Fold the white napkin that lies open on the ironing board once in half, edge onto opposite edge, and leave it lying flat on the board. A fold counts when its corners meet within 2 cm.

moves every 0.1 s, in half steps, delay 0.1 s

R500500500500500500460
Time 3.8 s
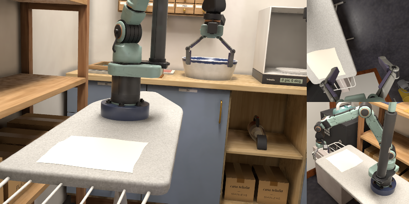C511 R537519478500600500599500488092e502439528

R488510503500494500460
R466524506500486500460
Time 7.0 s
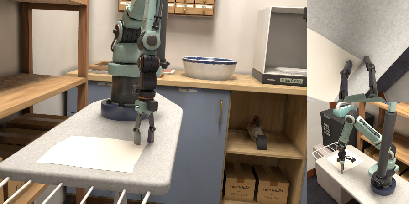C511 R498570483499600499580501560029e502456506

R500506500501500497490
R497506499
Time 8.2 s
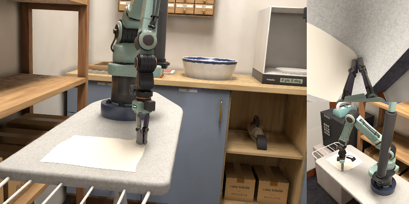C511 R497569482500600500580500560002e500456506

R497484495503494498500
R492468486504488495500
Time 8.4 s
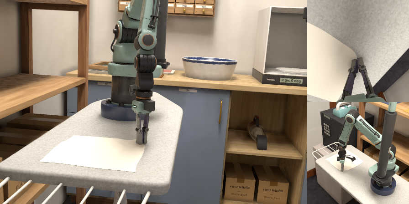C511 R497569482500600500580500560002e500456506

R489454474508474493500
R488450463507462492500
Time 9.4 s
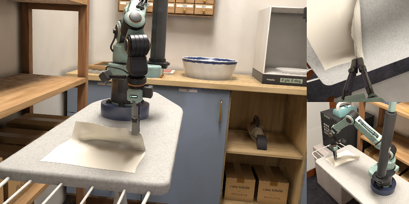C511 R493557458501599516509484598002e495460501

R497516416510412501500
R499522422511420503500
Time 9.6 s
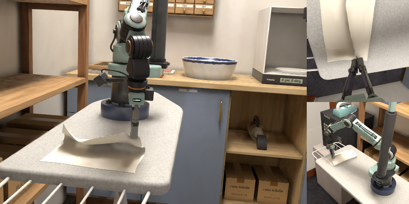C511 R493557451497598519483481597002e495467497

R500530433509430504500
R502538443509442504500
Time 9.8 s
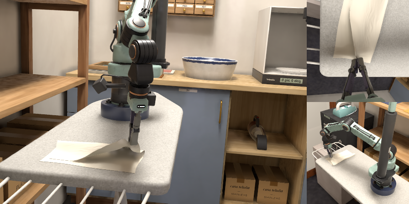C511 R493560444490597521458477588002e494479491

R504546459506456506500
R504550472503470505520
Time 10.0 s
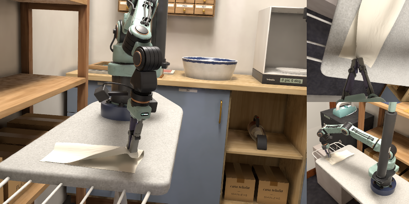C511 R493562441487597521449475582002e493483490

R504536484
hold
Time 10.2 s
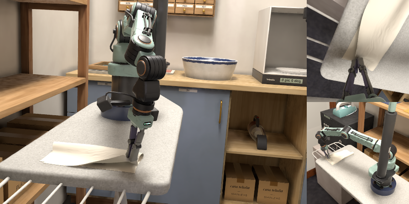C511 R493566438483596521443473577002e493491488

R503504494498498501500
R505496493
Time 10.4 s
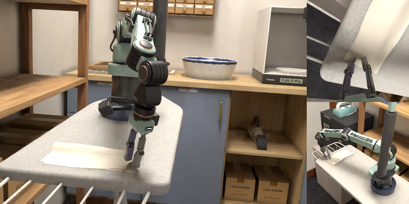C511 R493568438483596521441473576022e493494488

R509486488
R512476484497500499500
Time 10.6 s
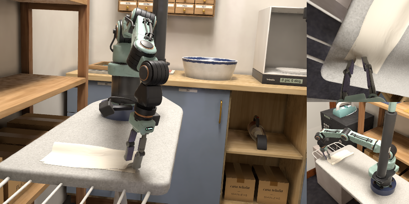C511 R494567437482596520441473576022e493495488

R509464488491500492500
R503458494483500487500
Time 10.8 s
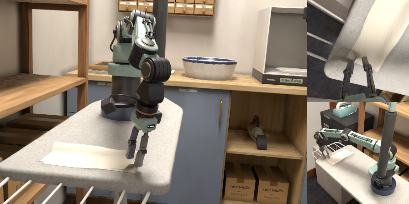C511 R495565436482596520441474577022e492495488

R500466500485500486500
R499480503489502490500
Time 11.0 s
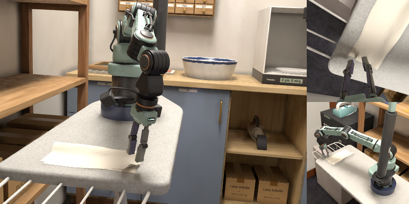C511 R495562435486598515440480578022e493491488

hold
hold
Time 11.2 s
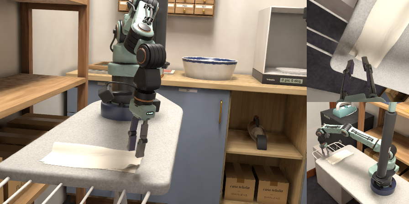C511 R495560436489599512440484579022e494485490

hold
hold
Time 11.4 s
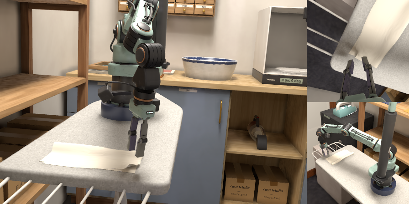C511 R495560436490599512440484579022e494484490

R485500511496498498478
R469502523492498493500
R455516531486500487500
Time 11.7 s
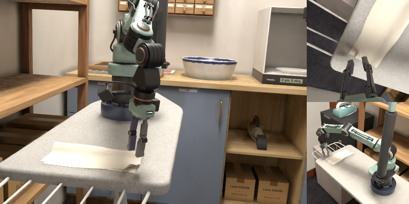C511 R495560436490599512440484579022e494484490

R452530533482500485500
R464540526485502486500
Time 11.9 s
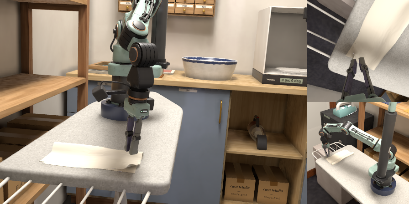C511 R490562439494600507439490579000e496478492

R477542516487500489500
R491536508492500493500
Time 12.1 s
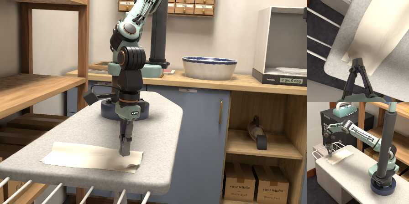C511 R488564441497600504439495579000e497477493

R495528503
R498518501
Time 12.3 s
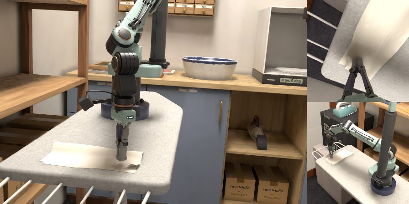C511 R486567442499600501439499579000e497477492

hold
R497504495
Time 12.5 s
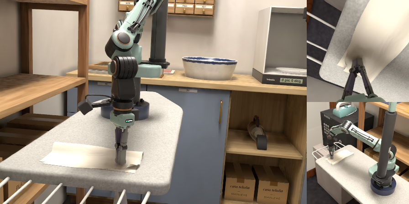C511 R486569442500600500439500579000e497478492

R494502490
R491502484
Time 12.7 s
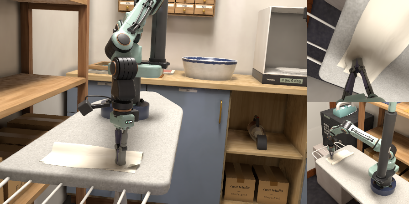C511 R486569442500600500439500579000e497478492

R490502483
R490502487
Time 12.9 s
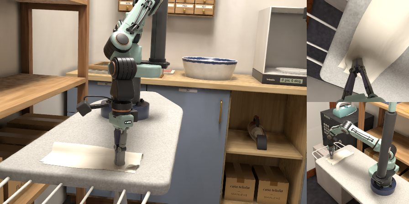C511 R486569441500600500439500579000e496479492

R493502492
hold
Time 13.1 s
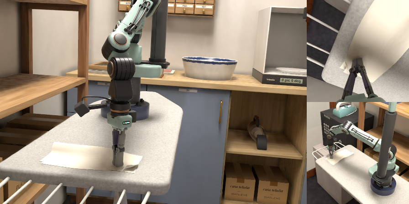C511 R485569439500600500439500579000e495480491

hold
hold
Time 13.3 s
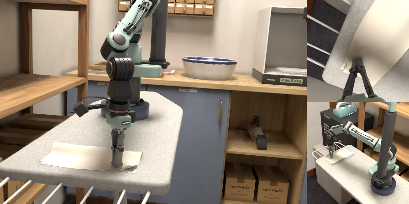C511 R485569439500600500439500579000e494480491

R501502495
R501502490
R503494489
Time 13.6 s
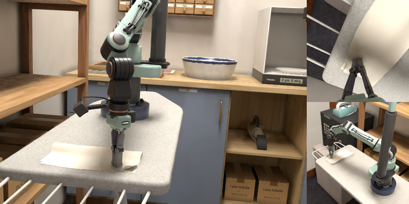C511 R485569439500600500439500579000e494480491

R500484496
R483472510
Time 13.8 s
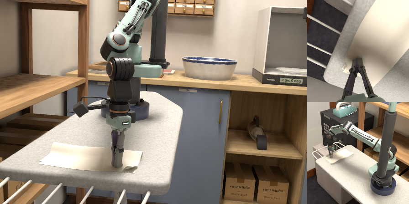C511 R485569438500600500439500579000e494481491

R463464524
R435460540
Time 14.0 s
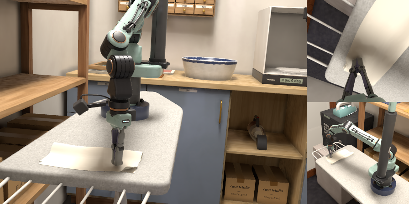C511 R484567438500600500439500579000e494480491

R417462553
R400466563
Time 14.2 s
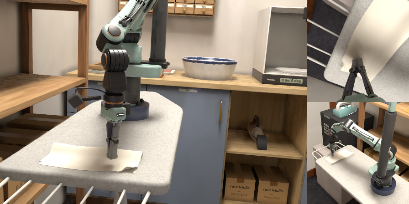C511 R480564440500600500439500579000e493476492

R394476569e479464512
R396488568e476478507
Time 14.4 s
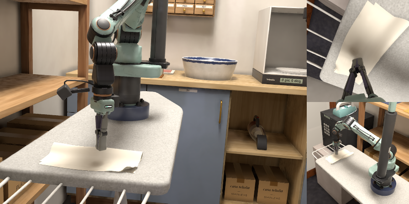C511 R473561445500600500439500579000e492472494

R406500562e475490501
R427512549e476502495
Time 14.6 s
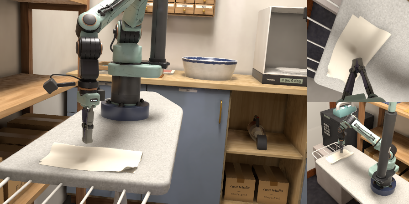C511 R464560451500600500439500579000e490469494

R447522536
R470534520
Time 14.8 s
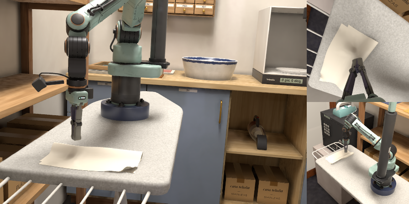C511 R457560455500600500439500579000e488469494

R484540509
R497540502
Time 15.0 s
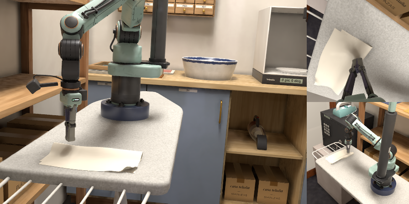C511 R453563458500600500439500579000e487471493

R500532500
R502520499
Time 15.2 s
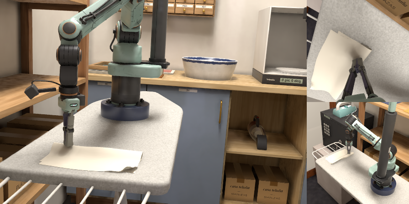C511 R453566458500600500439500579000e486472492

R500506500500500500530
R500482500
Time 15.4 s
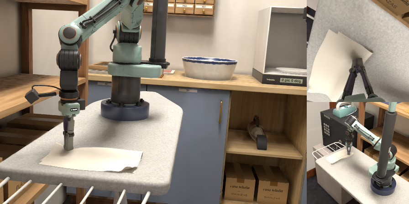C511 R453568458500600500439500579000e486474492

R501456502500500500540
R502426508500500500540
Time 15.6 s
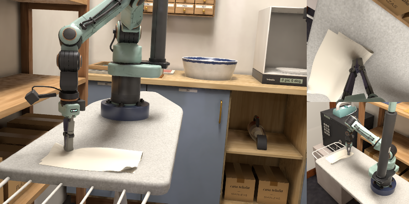C511 R453568458500600500439500579001e486474492

R505404516500500500540
R507388528500500500540
